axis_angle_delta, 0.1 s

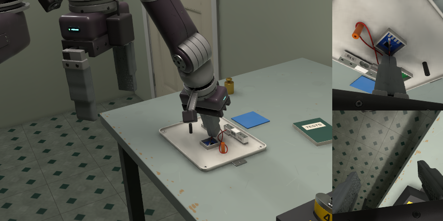R 412 36 265, 0 0 -100, 0 100 0, 94. L 431 395 31, 5 35 -94, -99 13 0, 0. Camera 739 -406 486, -43 80 -42, 90 43 -9

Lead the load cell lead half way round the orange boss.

right position: 0.0 0.0 0.0; rotation: 0.72 -0.69 -0.02 0.1
left position: 0.0 0.0 0.0; rotation: 0.93 -0.37 0.01 0.4; gripper: 1.7
